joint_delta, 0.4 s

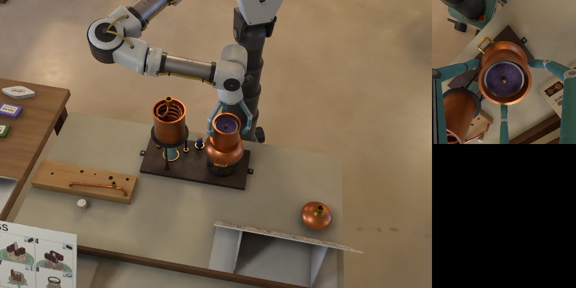R joints 64 64 -86 130 -112 82 -103, 304 -202 239, 0 0 -100, 99 -17 0, 111, tips 0 -62 199, 53 31 199, -54 31 199. Torso joints 485. Base. Camera 1180 -602 1365, -57 24 -79, 32 95 6

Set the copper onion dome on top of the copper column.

R521506517515531523502491t500505500i495497500m505496500 B500500500
